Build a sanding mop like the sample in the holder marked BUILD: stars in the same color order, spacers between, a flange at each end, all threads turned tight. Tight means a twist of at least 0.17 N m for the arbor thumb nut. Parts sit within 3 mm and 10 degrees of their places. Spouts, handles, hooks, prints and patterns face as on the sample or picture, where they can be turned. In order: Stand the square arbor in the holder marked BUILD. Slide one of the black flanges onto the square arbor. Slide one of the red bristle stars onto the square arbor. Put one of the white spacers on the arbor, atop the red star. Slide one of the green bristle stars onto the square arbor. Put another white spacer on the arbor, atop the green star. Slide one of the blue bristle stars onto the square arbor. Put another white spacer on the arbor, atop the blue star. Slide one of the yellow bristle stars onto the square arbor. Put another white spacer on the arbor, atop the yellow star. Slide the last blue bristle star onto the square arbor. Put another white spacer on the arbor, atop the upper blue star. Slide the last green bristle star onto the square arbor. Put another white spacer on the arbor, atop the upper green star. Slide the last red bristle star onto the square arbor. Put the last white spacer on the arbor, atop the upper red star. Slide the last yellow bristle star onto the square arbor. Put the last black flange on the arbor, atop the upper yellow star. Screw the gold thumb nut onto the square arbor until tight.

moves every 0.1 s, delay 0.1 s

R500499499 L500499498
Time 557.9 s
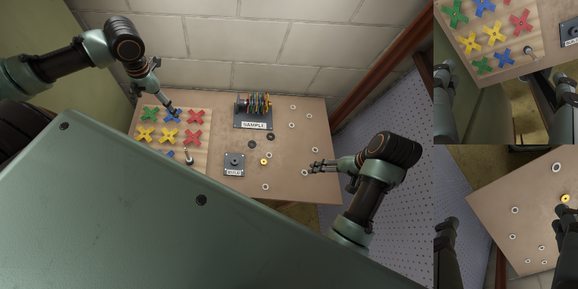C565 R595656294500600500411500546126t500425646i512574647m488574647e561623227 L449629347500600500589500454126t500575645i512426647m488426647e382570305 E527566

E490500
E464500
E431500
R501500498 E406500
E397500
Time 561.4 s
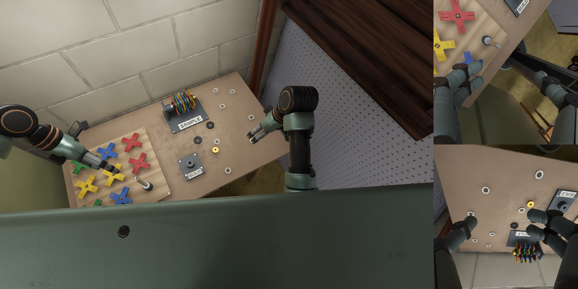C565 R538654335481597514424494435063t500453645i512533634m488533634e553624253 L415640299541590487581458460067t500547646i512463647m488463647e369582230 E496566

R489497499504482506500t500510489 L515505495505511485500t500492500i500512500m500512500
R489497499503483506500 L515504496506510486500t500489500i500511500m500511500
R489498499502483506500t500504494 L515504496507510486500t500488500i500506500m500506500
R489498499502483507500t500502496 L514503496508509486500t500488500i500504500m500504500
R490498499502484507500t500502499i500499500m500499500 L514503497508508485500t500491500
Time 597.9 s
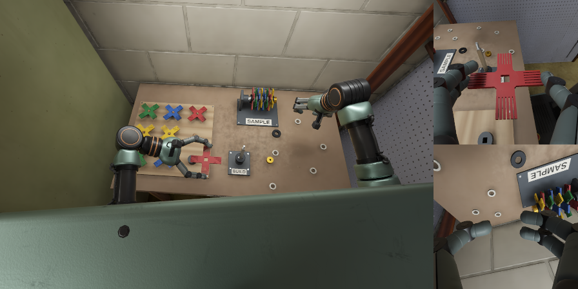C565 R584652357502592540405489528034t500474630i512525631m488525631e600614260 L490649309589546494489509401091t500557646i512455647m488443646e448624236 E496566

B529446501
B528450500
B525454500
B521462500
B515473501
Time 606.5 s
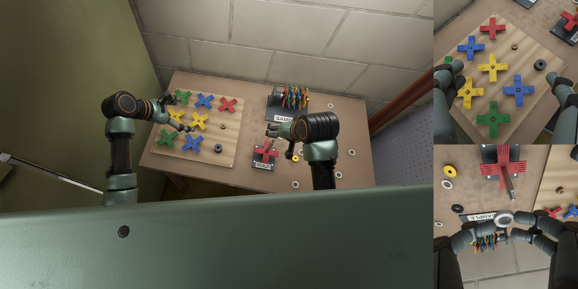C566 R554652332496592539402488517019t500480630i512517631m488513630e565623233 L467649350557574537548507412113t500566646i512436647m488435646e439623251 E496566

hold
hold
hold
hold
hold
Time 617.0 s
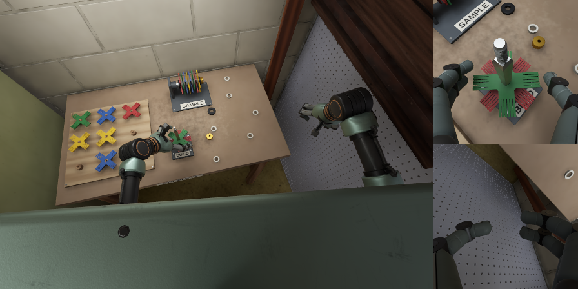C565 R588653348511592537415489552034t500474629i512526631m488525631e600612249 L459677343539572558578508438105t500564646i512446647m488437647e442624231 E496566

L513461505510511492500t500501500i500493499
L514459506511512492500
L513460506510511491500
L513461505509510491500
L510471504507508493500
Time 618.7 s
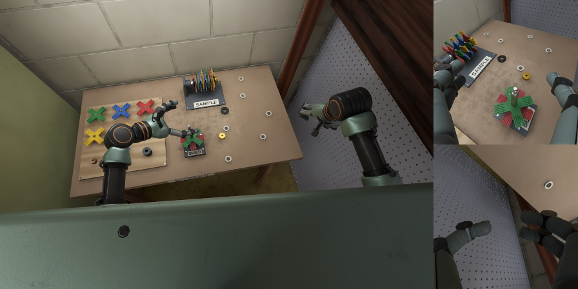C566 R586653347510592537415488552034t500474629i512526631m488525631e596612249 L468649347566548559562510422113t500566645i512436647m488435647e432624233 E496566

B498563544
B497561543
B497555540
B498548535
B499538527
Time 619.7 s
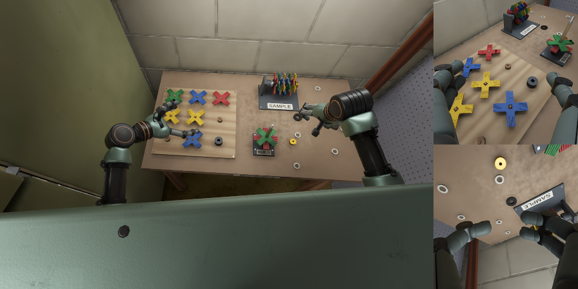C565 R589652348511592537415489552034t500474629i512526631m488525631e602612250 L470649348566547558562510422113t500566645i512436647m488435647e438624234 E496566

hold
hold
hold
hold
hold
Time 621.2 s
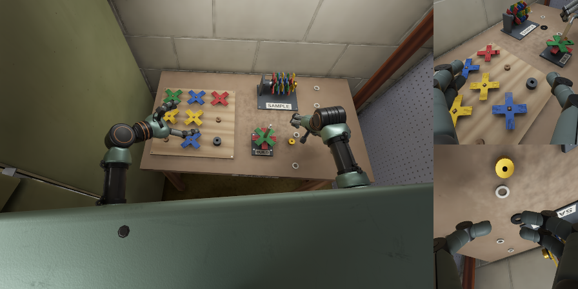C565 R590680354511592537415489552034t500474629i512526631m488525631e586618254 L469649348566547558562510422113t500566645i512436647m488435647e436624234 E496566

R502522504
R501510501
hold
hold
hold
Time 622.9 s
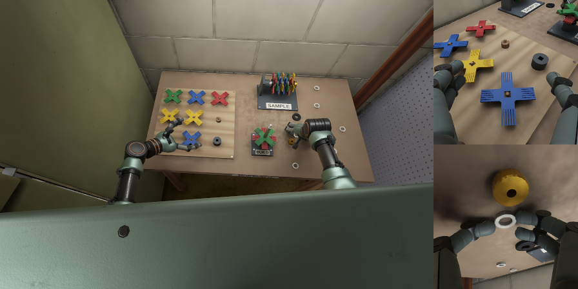C565 R591701357511592538415488552023t500479629i512519631m488518631e580619261 L470680347566547558562510422113t500566645i512436647m488435647e437624239 E496566

Rt500500499i500499499m500499499 L499509499
R500498499t500501499i500498499m500498499
R500491499 L500499499
R500481499500499500500t500503499i500496499m500497499
R500467499500496500500
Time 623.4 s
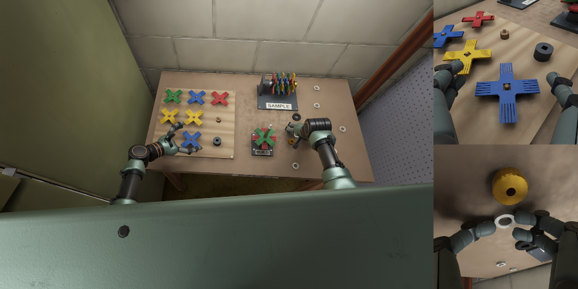C565 R591699357511592538415488552020t500480629i512518631m488515630e580619260 L470686347566547558562510422113t500566645i512436647m488435647e437624241 E496566

R500456498500493500500
R499449499500491500500t500503499i500496499
R497446498500489500500t500504498i500495498m500499500
R488449496500488500500
R477454493500487500500m500498500
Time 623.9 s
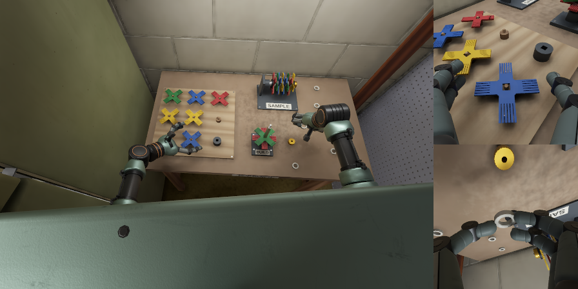C565 R591676357506592539409488540018t500480629i512518631m488513629e590617255 L470686347566547558562510422113t500566645i512436647m488435647e437624241 E496566

R464464491500488500500t500505498i500493497
R455473489500488500500
R451479488500488500500t500504499i500494498
R451482488500489500500t500502499i500495498m500501500
R451483488499489500500
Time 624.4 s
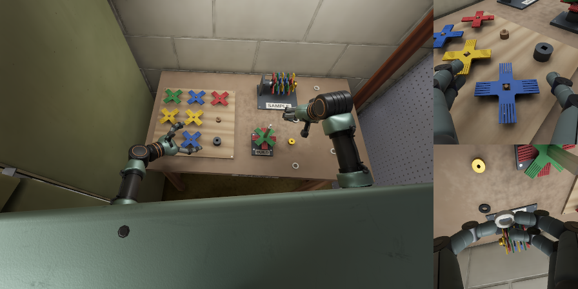C565 R572659353497592540402489519017t500480629i512518631m488511629e585619252 L470686347566547558562510422113t500566645i512436647m488435647e437624241 E496566

R454485488499490500500t500502499i500496498m500502501
R464487491500492501500
R478492494500495500500t500501500
R490496496
Ri500497499
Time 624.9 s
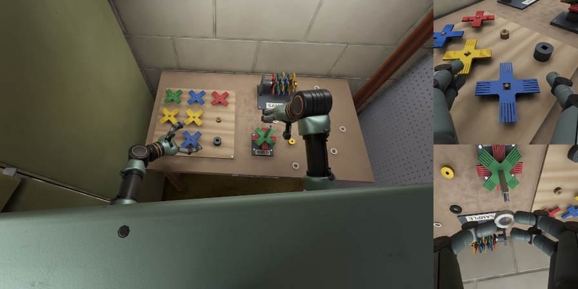C565 R551652348491592538401489503018t500480630i512518631m488513630e564624251 L470686347566547558562510422113t500566645i512436647m488435647e437624241 E496566

R500499499m500501500
R500499500
R500500500
R499506499501500501500
R498513498
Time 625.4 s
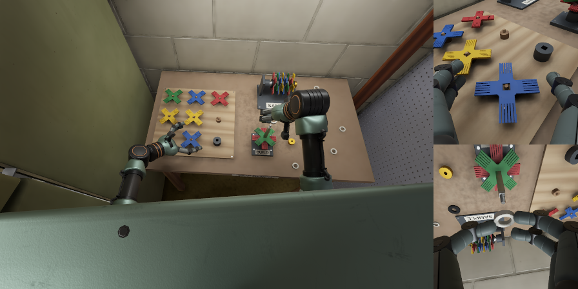C565 R550652348491592538401489503019t500480630i512517631m488514630e563624251 L470686347566547558562510422113t500566645i512436647m488435647e437624241 E496566

R499518498t500502499
R500518499
R500519499
R500519499
R500522499i500497499m500499500
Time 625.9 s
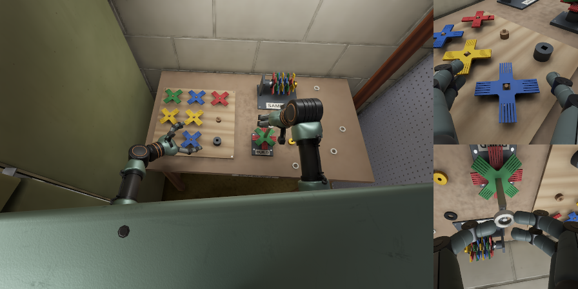C565 R549661348490592538401488502019t500480630i512517631m488514630e562624248 L470686347566547558562510422113t500566645i512436647m488435647e437624241 E496566

R500527499t500503499
R500532499
R500534499t500502499
R500528499
R500519499m500501500
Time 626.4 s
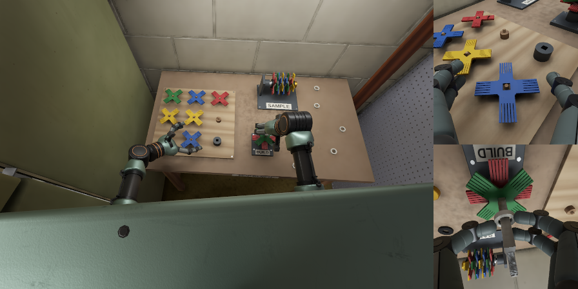C565 R549677348490592538401488503018t500480630i512518632m488513630e561624246 L470686347566547558562510422113t500566645i512436647m488435647e437624241 E496566

R500510499
Rt500501499
hold
hold
Rt500502499
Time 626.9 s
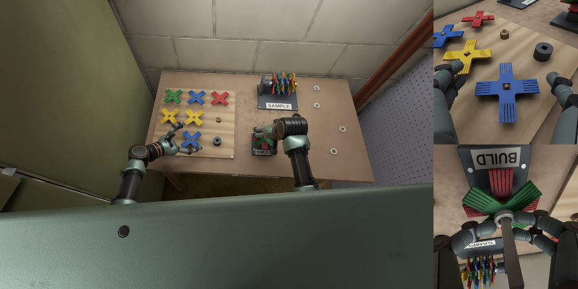C565 R549682348490592539401488502019t500480630i512517631m488514630e561624246 L470686347566547558562510422113t500566645i512436647m488435647e437624241 E496566

Ri500498499 L500500499
R500500499t500501500i500499500 L500505499
R500501499t500499500i500501500m500501500 L500510499
Rt500497500i500502500m500502500 L500513499500499499500
R500498499t500496500i500504500m500504500 L500513498t500494500i500504500m500504500
R500490499t500495500i500506500m500508500 L500508499t500486500i500512500m500512500
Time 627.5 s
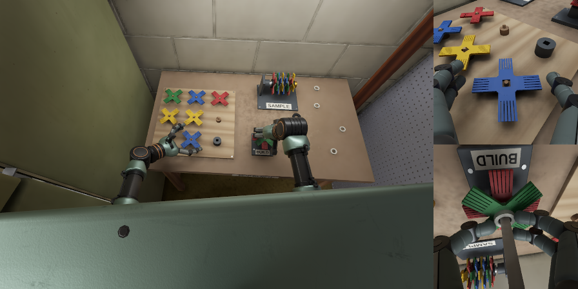C565 R549683348490592538401488503021t500479630i512518632m488514630e561624246 L470690347566547559562509422113t500566645i512436647m488435647e437624243 E496566

R500482499500498500500t500495499i500507499m500510500 Li500512500m500512500
R501476499500492500500t500497499i500505499 Li500512500m500512500
R501472499500487500500 Lt500504500i500499500m500501500
R501467500500483500500 Lt500501501i500499501m500504501
R501464500500481500500 Lt500495502i500501501m500506501
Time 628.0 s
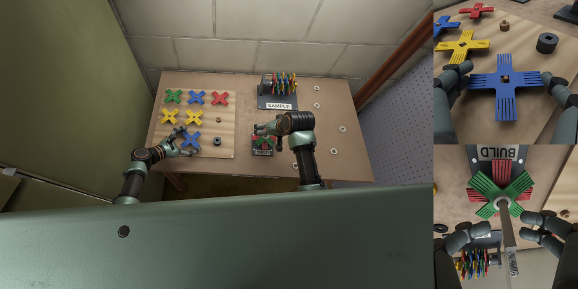C565 R550675348487592538401488495034t500473629i512525631m488524630e564624246 L470692347566546559563509423094t500557645i512449647m488442646e437624244 E496566

R500464499500481500500 Lt500492502
R499465498500481500500 Lt500489501i500508500m500509501
R497469495500480500500 Lt500490500
R494475491500480500500 Lm500511501
R489484484500480500500 Lm500512501
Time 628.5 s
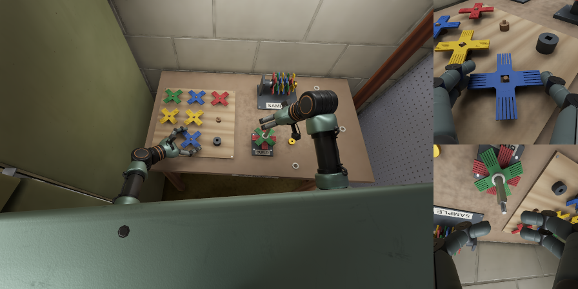C565 R549655347474592530410488458036t500473629i512526631m488525630e574622253 L470692347566547559563509423092t500556646i512453647m488442647e437624244 E496566

R484492478500480500500 Lm500513501
R481499473500480500500 Li500501500
R479502471500480500500
R479503471500481500500
R481502473500482500500 L500498499
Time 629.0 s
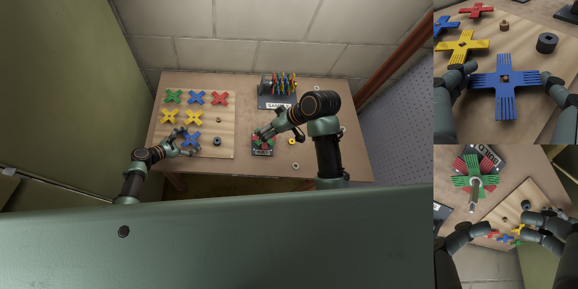C565 R540651335465592519432489428036t500473629i512526631m488525630e571623249 L470692347566547559563509423090t500556646i512455647m488442647e437624244 E496566

R485502478500486500500 L500492500
R490501485499491500500 L501484500500501500500
R495500493500495500500 L506472501500505500500
R498499497500498500500 L511462503500510500500
L515457505500514500500
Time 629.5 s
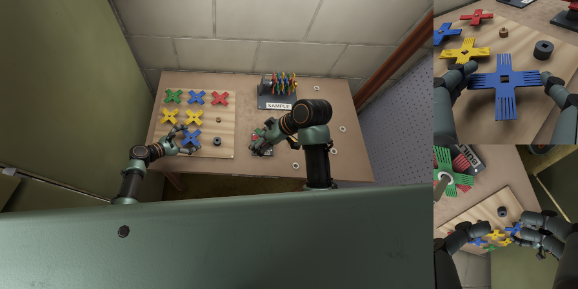C565 R534652326462592511449489415036t500473629i512526631m488525630e564624244 L470688347567547558562509422090t500556646i512455647m488442647e437624242 E496566

L517457506500516500500
L518457507500517500500
L518457507500518500500
L518459506500518500500
L517461506500516499500
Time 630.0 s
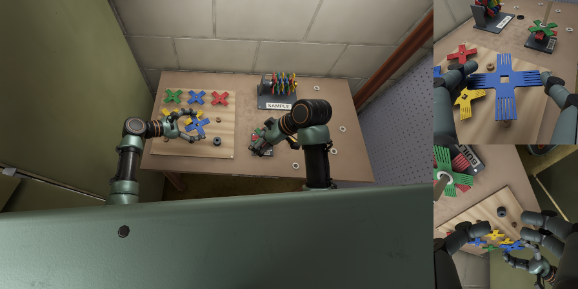C565 R533653325462592510449489415036t500473629i512526631m488525630e563624244 L479665350580547538538509408090t500556646i512455647m488442647e438623251 E496566

L513470504500512499500
L508480502500508500500
L504490500500504500500
hold
hold
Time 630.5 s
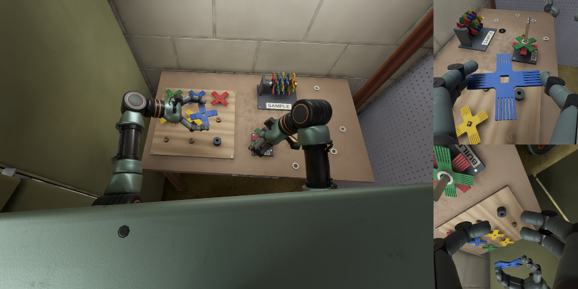C565 R533653325462592510449489415036t500473629i512526631m488525630e563624244 L486650352586547518516509402090t500556646i512455647m488442647e440620262 E496566

hold
B501496495
B502485482
B503470464
R506501500 B504458449
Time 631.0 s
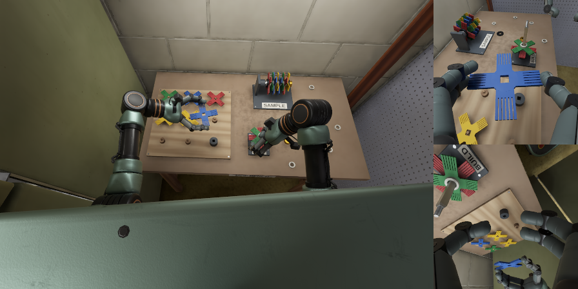C565 R535652325463592511449489415036t500473629i512526631m488525630e565624245 L487650352587546518516509402090t500556646i512455647m488442647e441620261 E496566

B505450440
B505449440
B505453444
B504467459
B502483477
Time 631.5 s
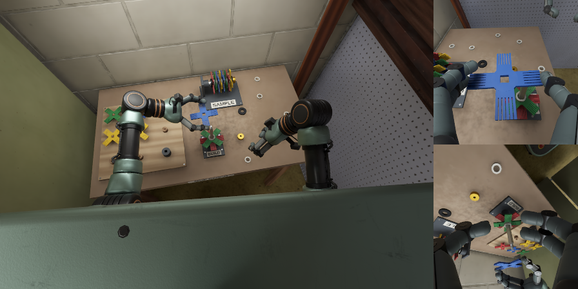C566 R532653325461592510449488415036t500473629i512526631m488525630e558624243 L485650352586548518516509402090t500556646i512455647m488442647e435620259 E496566

hold
hold
hold
hold
hold
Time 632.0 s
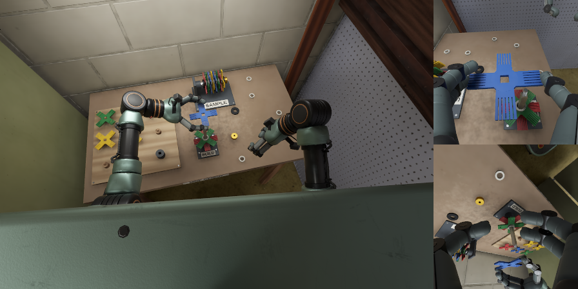C565 R534652325462592511449489415036t500473629i512526631m488525630e565624244 L487650352587547518516509402090t500556646i512455647m488442647e442620262 E496566

hold
R501499499
hold
hold
hold
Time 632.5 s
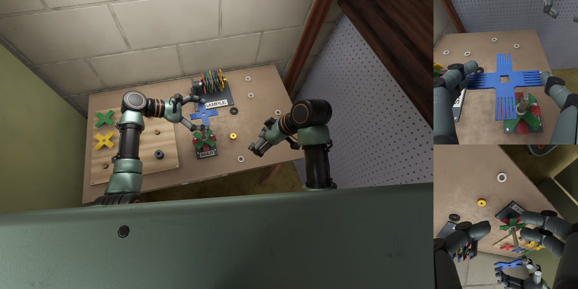C565 R533653325462592510449489415036t500473629i512526631m488525630e563624244 L486650352586547519516509402090t500556646i512455647m488442647e440620262 E496566

R498508500 L499502491
R497518500 L498505483500501500500
R493531500 L497511478
R489543500 L496515478501501500500
R487550501 L497519485
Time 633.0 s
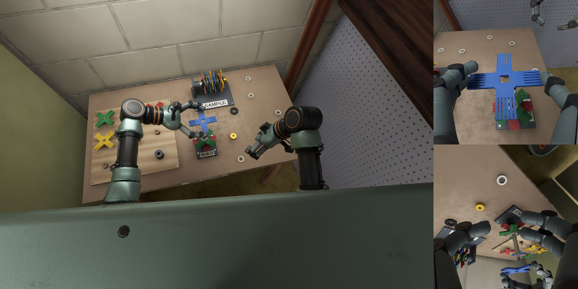C565 R531663326462592510449488415036t500473629i512526631m488525630e560624242 L485653345586547518515509402090t500556646i512455647m488442647e439622257 E496566

R487552502 L498520494500501500500
R487552503 L500522499
R488548503500501499500 L501524501
R491536501 L501531500
R494524500 L500536498
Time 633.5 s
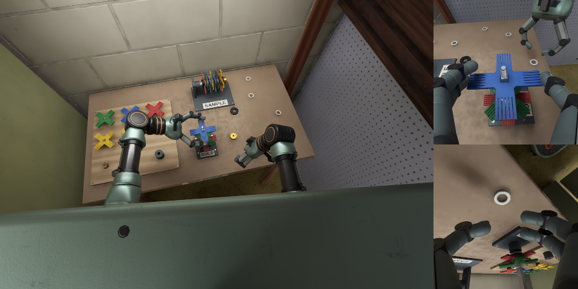C565 R524690327462592510449488415036t500473629i512526631m488525630e553624242 L485666343587547517514509401090t500556646i512455647m488442647e439622255 E496566

R498510499 L500531498
R500502499 L500522499
L500511499
L500503499
hold
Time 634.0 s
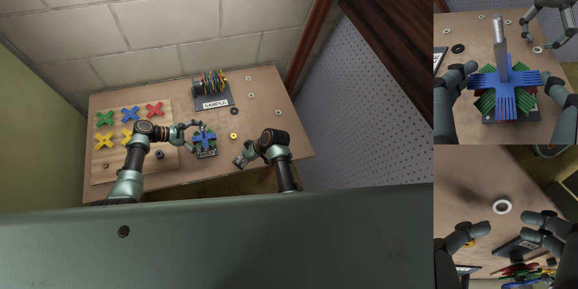C565 R523694327462592510449489415036t500473629i512526631m488525630e551624244 L485678343587547517514509401090t500556646i512455647m488442647e438621259 E496566

hold
hold
hold
L501499499
hold
hold
